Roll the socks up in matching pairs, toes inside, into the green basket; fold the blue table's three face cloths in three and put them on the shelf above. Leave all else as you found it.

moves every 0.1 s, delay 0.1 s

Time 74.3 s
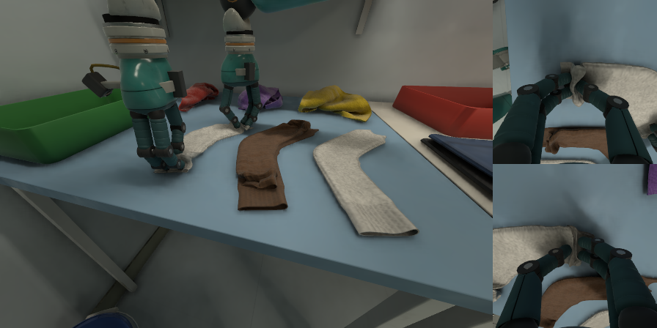C535 R498539353500600500585500553005t500488645i512511647m488511647e566471323 L470540310500600500506500600002t500509646i512488646m488492647e406478272 E480535

Rt500504500i500495500m500495500 Lt500494499i500504500m500506499
R500502500t500504500i500495500m500495500 Lt500497499i500506500m500507499
Rt500505500i500495500m500494500 Li500507500m500503499
Rt500501500i500494500m500494500 Li500507499
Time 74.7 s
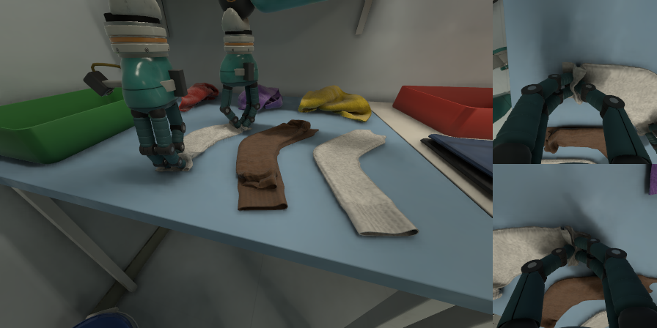C535 R497539353500600500585500553000t500491646i512507647m488507647e565470324 L470539310500600500506500600000t500508647i512491648m488493648e406478272 E480535

Rt500502499i500497499m500497499 Li500508499
Rt500508497i500493497m500493497 Lt500491496i500506497m500507497
Rt500514494i500490495m500490495 Lt500486493i500509495m500511495
Rt500516492i500488494m500488494 Lt500482491i500512493m500514494
Li500512494
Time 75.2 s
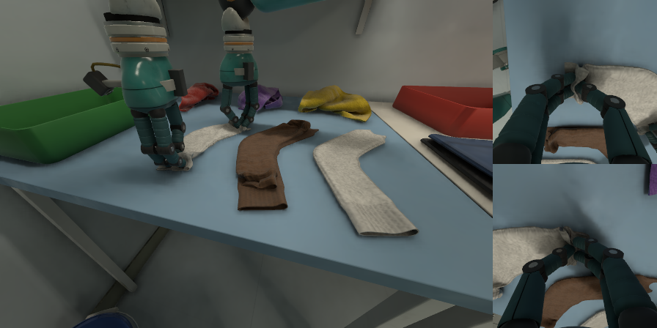C535 R497539353500600500585500553000t500492646i512505647m488505647e565470324 L470539310500600500506500600000t500507647i512494647m488494647e406478272 E480535

hold
Rt500515493
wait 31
R500498500 L499497501
R500493500 L499491501
R499485500 L499483501
R498478500 L499478500
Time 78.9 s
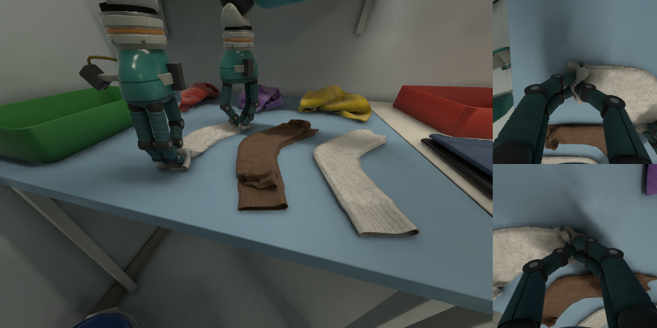C535 R497535352500600500585500553000t500492646i512505647m488504647e565469324 L470535310500600500506500600000t500507647i512494647m488494647e405476272 E480535

R499475501 L499476500
R500476501 L500476500
R501476500 L501476500
R503476499e503484500 L503476499
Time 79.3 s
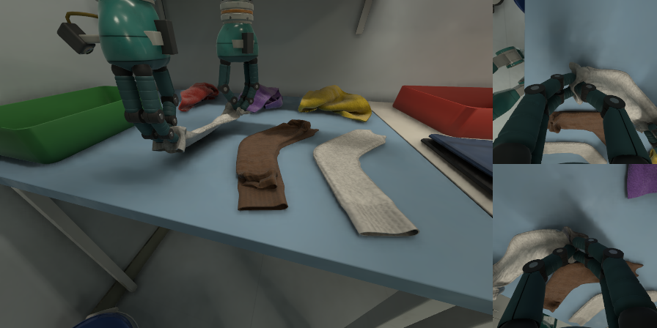C535 R497525353500600500585500553000t500492646i512505647m488504647e566464324 L470525310500600500506500600000t500507647i512494647m488494647e405471273 E480535

R506477498 L507477498
R509478498 L510478497
R511480497 L512480496
R514480497 L514480497
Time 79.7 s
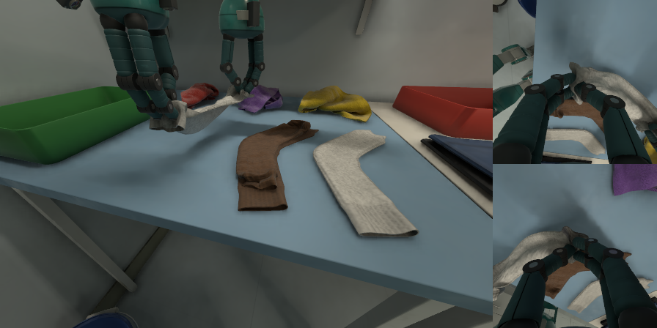C536 R499519352500600500584500554000t500492646i512505647m488504647e568462324 L472520309500600500505500600000t500507647i512494647m488494647e407470274 E480535

R516483496 L516483495
R518486495 L519486495
R520492495 L521492495
R522497495 L523497495
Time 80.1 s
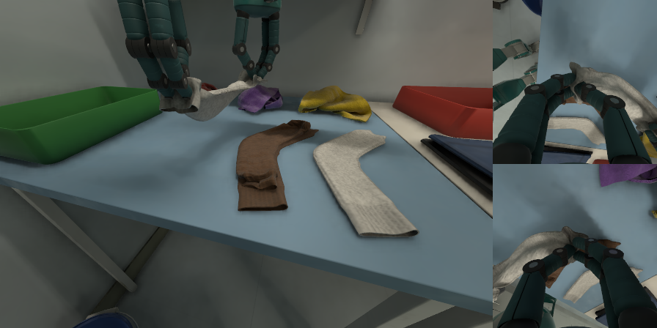C536 R506513350500600500584500554000t500492646i512505647m488504647e576459323 L480514307500600500505500600000t500507647i512494647m488494647e412467277 E480535

R523500496 L524500495
R523500497 L524500496
R523500497 L524500497
R523500498 L524501497
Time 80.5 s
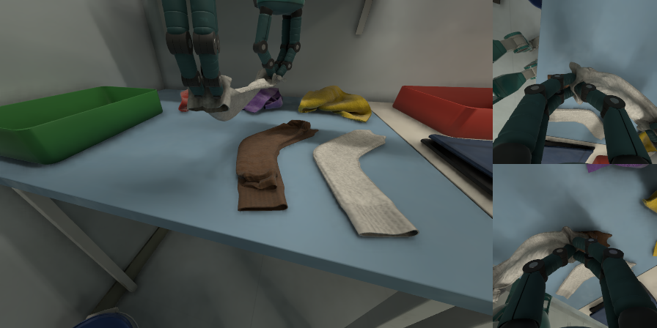C536 R515513348500600500584500554000t500492646i512505647m488504647e583458321 L489514305499600500505500600000t500507647i512494647m488494647e419466280 E480535

R523501498 L524501497
R523501498 L524500498
R523500498 L524500498
R523500498 L524501497
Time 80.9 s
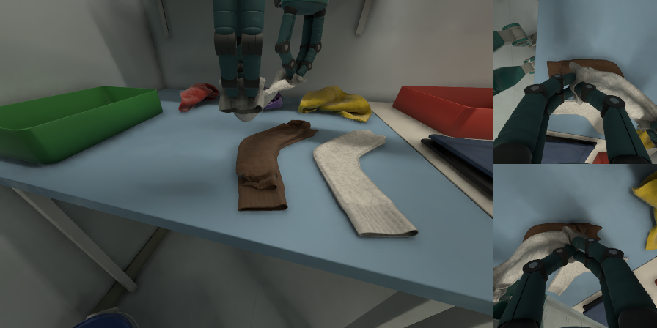C536 R527513348500600500584500554000t500492646i512505647m488504647e594457316 L501514304499600500505500600000t500507647i512494647m488494647e430466283 E480535

R522500498 L524501497
R523501498 L524500497
R523501497 L524500497500500499500
R523500497 L524500497
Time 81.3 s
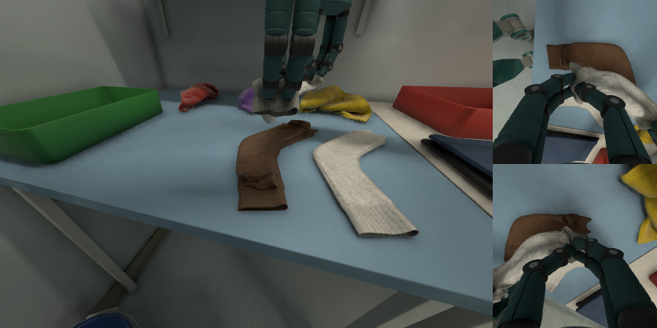C536 R537514346500600500584500554000t500492646i512505647m488504647e602456311 L511514303500600500505500600000t500507647i512494647m488494647e440465284 E480535

R523501497 L524501496
R523501496 L524502495
R522504494 L523504494
R521508492 L521507492
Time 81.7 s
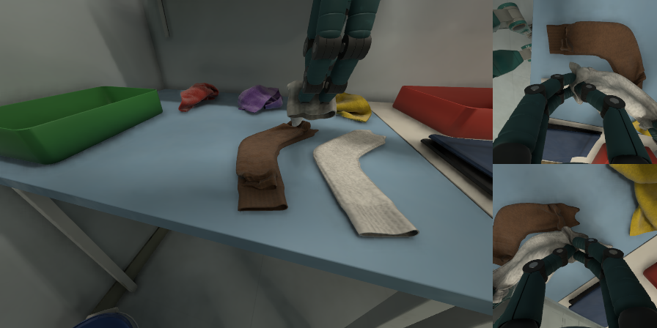C536 R545514345500600500584500554000t500492646i512505647m488504647e608454306 L521515301500600500505500600000t500507647i512494647m488494647e447465285 E480535

R518512491 L517512491
R515516491 L515516491
R514518491 L514518491
R513518491 L513519491
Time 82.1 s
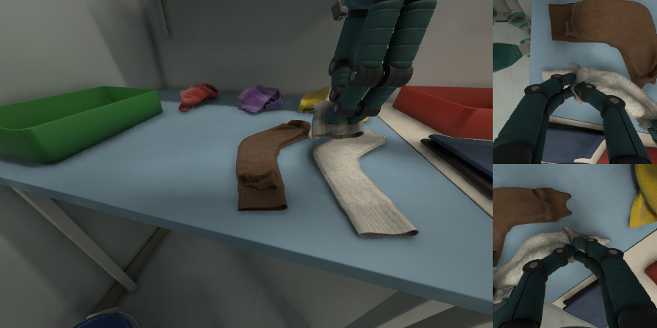C536 R553520341500600500584500554000t500492646i512505647m488504647e614453300 L528520298500600500505500600000t500507647i512494647m488494647e454467284 E480535

R513518491 L513519492
R514519492 L514519492
R514519493 L513519493
R512520493 L512519493
